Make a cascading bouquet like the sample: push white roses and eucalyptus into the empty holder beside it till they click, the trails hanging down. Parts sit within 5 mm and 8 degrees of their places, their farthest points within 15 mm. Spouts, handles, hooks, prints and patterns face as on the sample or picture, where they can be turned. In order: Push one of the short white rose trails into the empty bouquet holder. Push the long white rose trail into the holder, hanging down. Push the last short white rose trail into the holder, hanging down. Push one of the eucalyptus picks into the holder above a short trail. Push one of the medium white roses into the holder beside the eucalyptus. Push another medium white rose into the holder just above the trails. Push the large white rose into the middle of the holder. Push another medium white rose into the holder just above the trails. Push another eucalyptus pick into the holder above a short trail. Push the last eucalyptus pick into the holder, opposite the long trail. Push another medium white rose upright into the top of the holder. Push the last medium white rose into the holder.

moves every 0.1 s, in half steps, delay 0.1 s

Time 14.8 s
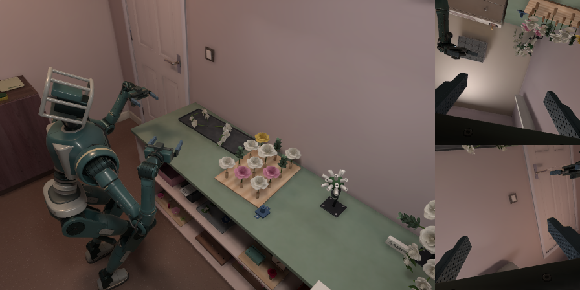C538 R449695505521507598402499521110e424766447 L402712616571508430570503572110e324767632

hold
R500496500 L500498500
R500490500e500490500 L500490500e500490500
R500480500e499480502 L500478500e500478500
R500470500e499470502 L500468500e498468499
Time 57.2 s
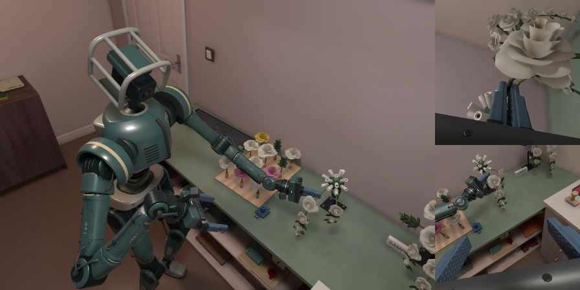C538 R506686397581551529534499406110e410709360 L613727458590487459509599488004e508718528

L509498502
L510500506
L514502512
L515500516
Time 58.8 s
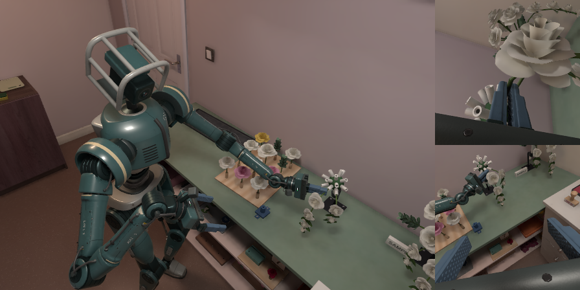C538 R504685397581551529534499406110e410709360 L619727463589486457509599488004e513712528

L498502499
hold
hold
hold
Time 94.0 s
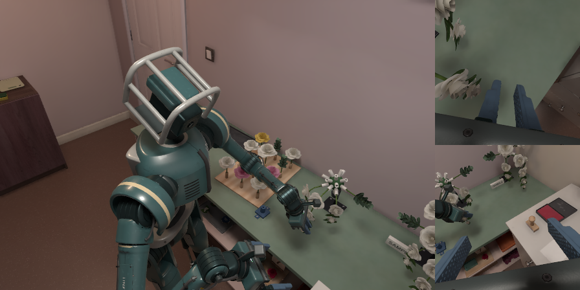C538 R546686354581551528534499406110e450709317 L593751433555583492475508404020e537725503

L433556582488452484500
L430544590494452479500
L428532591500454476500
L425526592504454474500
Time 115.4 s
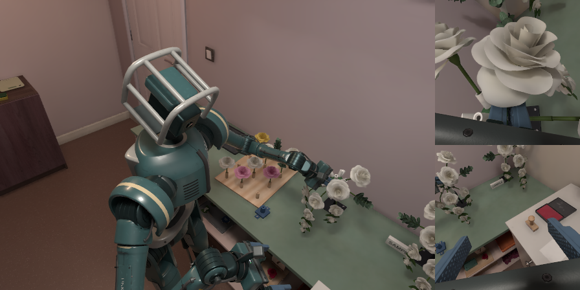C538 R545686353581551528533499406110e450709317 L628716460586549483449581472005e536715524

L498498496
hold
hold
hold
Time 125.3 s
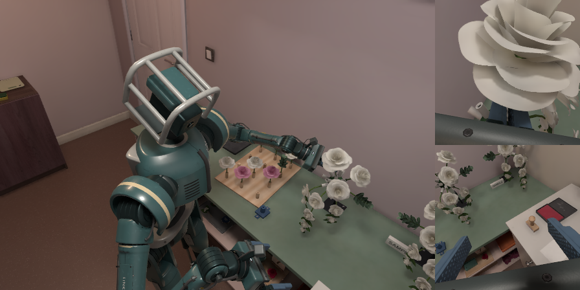C538 R546686354581551528533499406110e450709317 L625698467588524459453540422004e526708539

L506512502
L506516505
L506520508
L508522507
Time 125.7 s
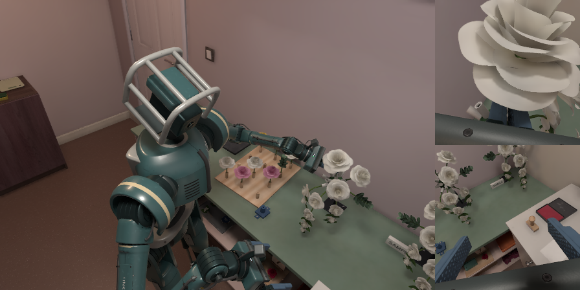C538 R546686354581551528533499406110e450709317 L626701468588524459453540422004e525709539

L508520507
L508520507
L506522508
L509526508
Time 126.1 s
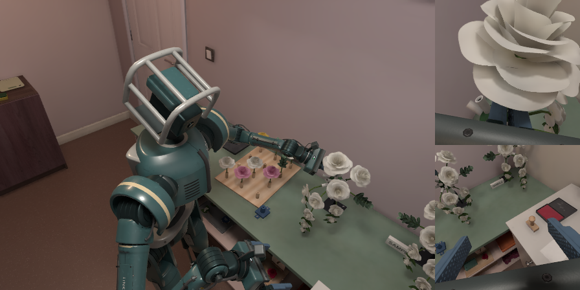C538 R546686354581551528533499406110e450709317 L628705469588524459453540422005e524710539

L512536511
L512538511
hold
hold
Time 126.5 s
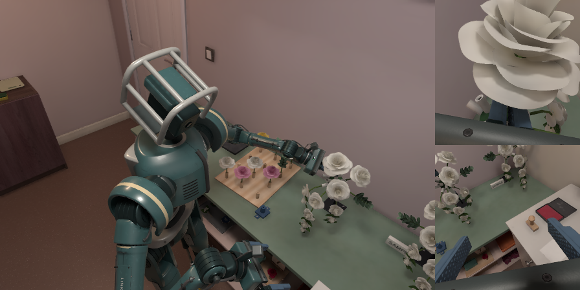C538 R545686353581551528533499406110e450709317 L628705469588522459453541422005e524710539

L506520505500500503500
L500502500500500500516
L498498499
hold
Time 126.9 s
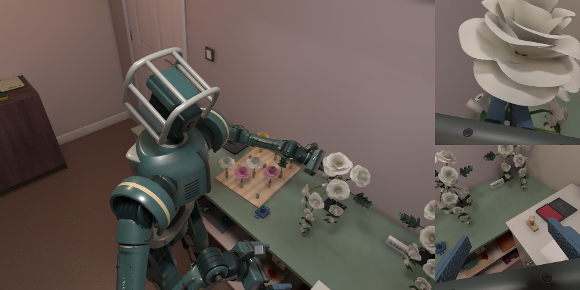C538 R546686354581551528534499406110e450709317 L628706470588523459453541422012e523710539

hold
hold
hold
L482496508
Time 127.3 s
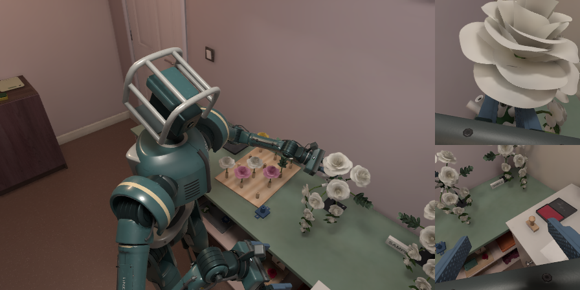C538 R546686354581551528533499406110e450709317 L627705469588522459453541422021e523710539

L463490518
L450488530499498504500
L446492543498498511500
L445502569496494526500
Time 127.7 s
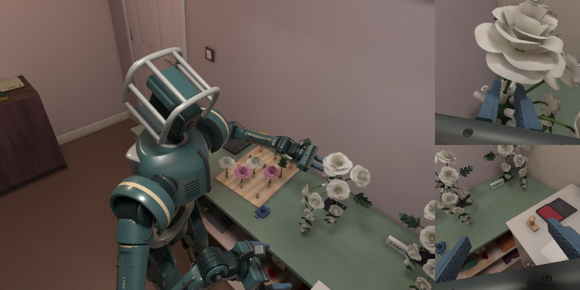C538 R546686354581551528533499406110e450709317 L618703475588525459452538421021e515706546

L444512592496492539500
L443520602495494546500e434432548
L442528603492496546500e427462529
L433536601489500540500e414492510
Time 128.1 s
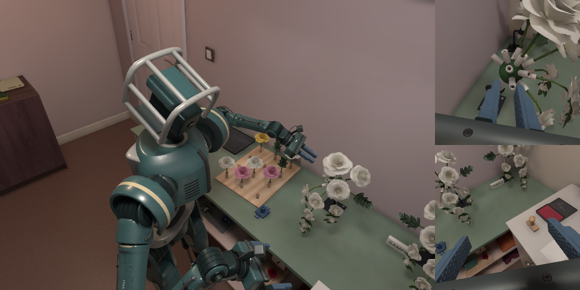C538 R546686354581551528534499406110e450709317 L606707495578549461446520418021e501693556

L424542596486506531500e404524491
L418546588484512518500e400552469
L413552575482516508500e402558457
L411552568482518500500
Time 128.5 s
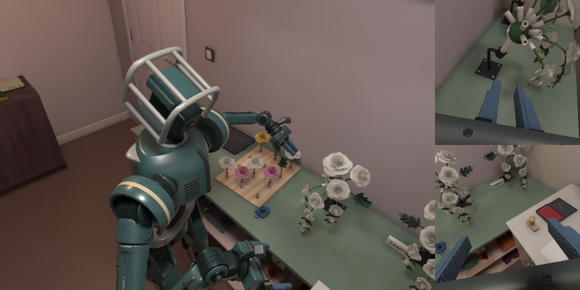C538 R546686354581551528533499406110e450709317 L591715512567557452440504420021e485698554

L408552569483518496500
L410552570484518491500
L413552573485518490500
L418550579488514489500
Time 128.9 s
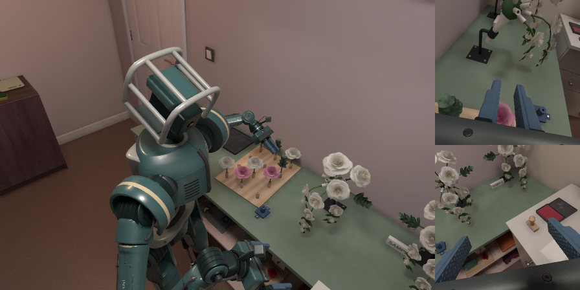C538 R546686354581551528534499406110e450709317 L571727529561547436429497430021e466709541

L421548585489510491500
L425552589492508493500
L431558588497506495500e505498504
L436574579500504497500e512498508
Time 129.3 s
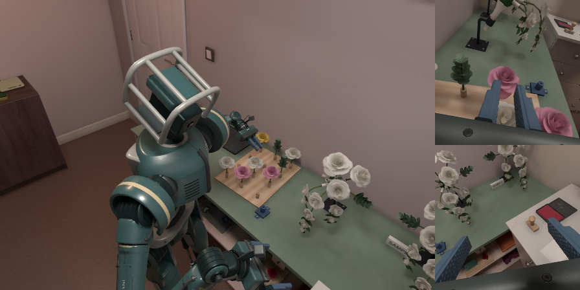C538 R546686354581551528533499406110e450709317 L557736546560541431425498434021e463711539

L441588565501504498500e520504507
L452604540e528516501
L464612514503502500500e531522492
L485596490
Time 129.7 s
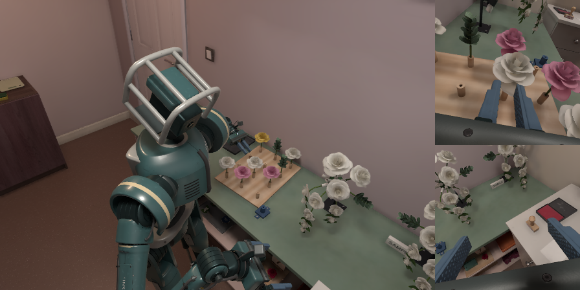C538 R546686354581551528533499406110e450709317 L545755558559540430424499436021e467712540

L503570476504502501500
L514544472
L517524478
L512510486
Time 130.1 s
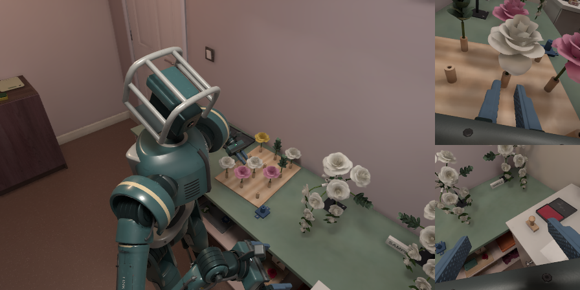C538 R546686354581551528533499406110e450709317 L547768554558541430423501436021e472717537

hold
hold
hold
L508502491
L516506482
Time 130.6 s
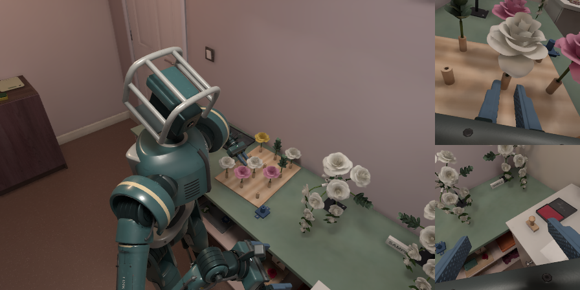C538 R546686354581551528533499406110e450709317 L547769553558542430423501436021e472718536

L522508472
L526508467
L529508467
L525510471
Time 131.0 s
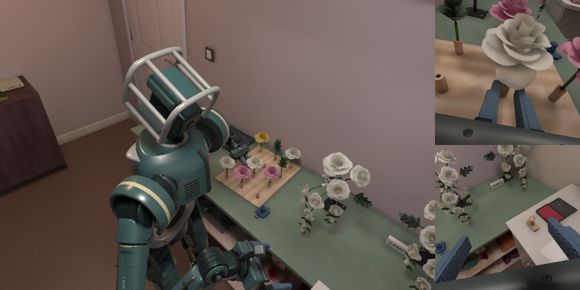C538 R546686354581551528533499406110e450709317 L551770548558542430423501436021e473720534

L518508479
L513504485
L508502491
hold
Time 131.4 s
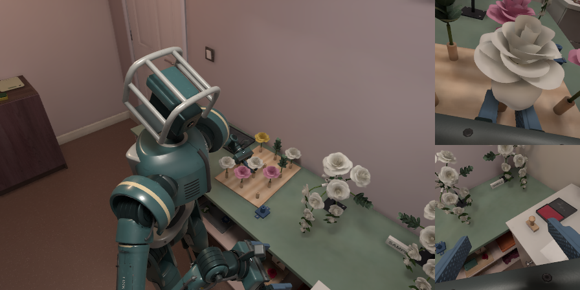C538 R546686354581551528533499406110e450709317 L556772543558542430423501436021e474722532

hold
L499500502500500500480
hold
hold
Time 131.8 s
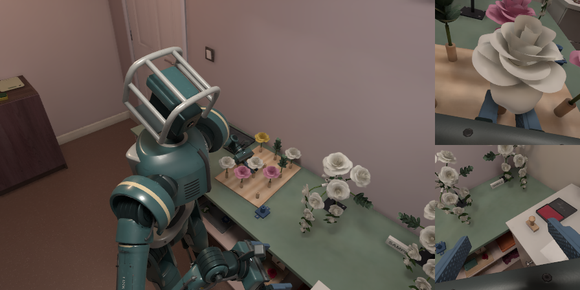C538 R546686354581551528533499406110e450709317 L556772542558542430423501436016e474722532

hold
hold
hold
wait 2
L500480500
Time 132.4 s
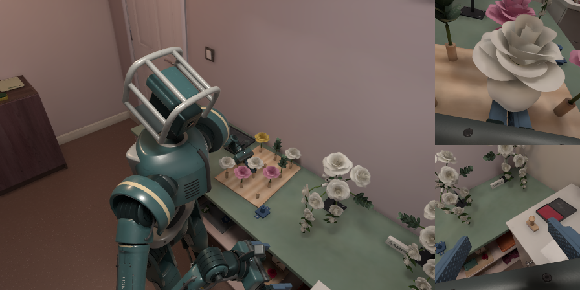C538 R546686354581551528533499406110e450709317 L556772542558542430423501436004e474722532

L500458500
L500444500
L501438498e470480511
L505430494504500498500
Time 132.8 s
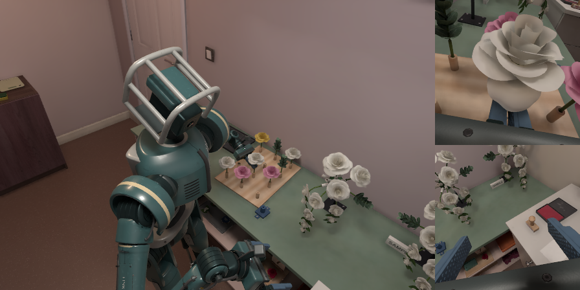C538 R546686354581551528533499406110e450709317 L556763542558542430423501436004e470720532

L513422488510500495500
L531414474522498493500
L548410460535498491500
L562412448542496486500
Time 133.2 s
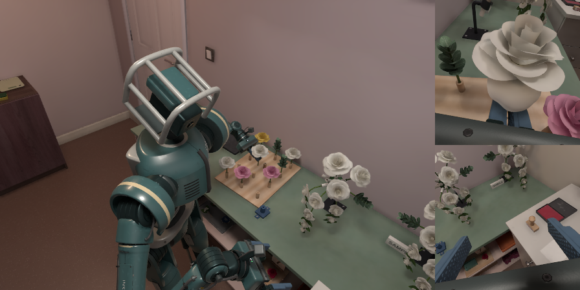C538 R546686354581551528533499406110e450709317 L560746538560548436424511436004e463716534

L568416440543494482500
L572426433541492477500
L573438426538490472500
L572452414530490463500
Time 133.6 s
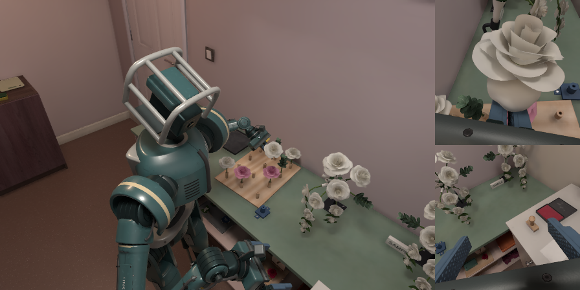C538 R546686354581551528533499406110e450709317 L577728522573555458433545441004e464714536

L567466405524492454500
L553478397518500452500
L540486394512512452500
L535486403506526457500
